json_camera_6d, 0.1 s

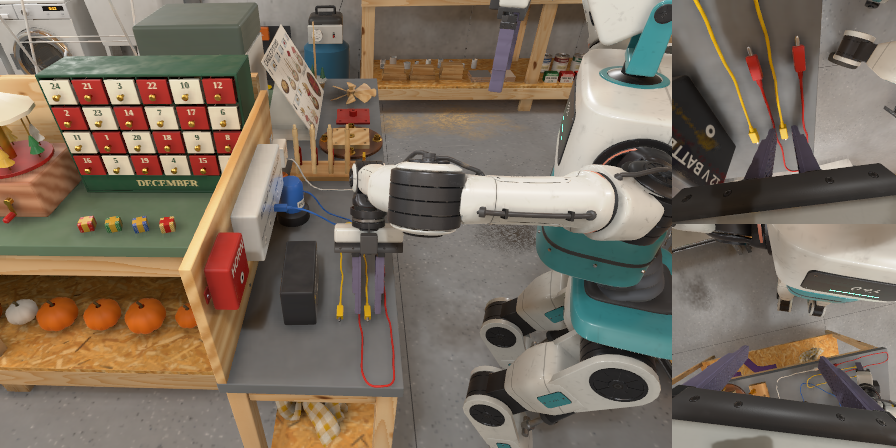R 340 -310 906, 2 78 62, -40 57 -71, 128. L 63 165 877, 1 97 23, 100 0 -4, 28. Base. Camera 696, -2 -78 -62
{"right": {"position": [0.340, -0.310, 0.906], "rotation": [0.915, 0.234, -0.329, -0.403, 0.575, -0.712], "gripper": 0.128}, "left": {"position": [0.063, 0.165, 0.877], "rotation": [0.038, -0.232, 0.972, 0.999, 0.001, -0.038], "gripper": 0.028}, "base": [0.000, 0.000, 0.000]}

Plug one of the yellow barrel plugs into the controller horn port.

{"right": {"position": [0.340, -0.310, 0.906], "rotation": [0.915, 0.234, -0.329, -0.403, 0.575, -0.712], "gripper": 0.128}, "left": {"position": [0.063, 0.164, 0.877], "rotation": [0.038, -0.233, 0.972, 0.999, 0.001, -0.039], "gripper": 0.000}, "base": [0.000, 0.000, 0.000]}
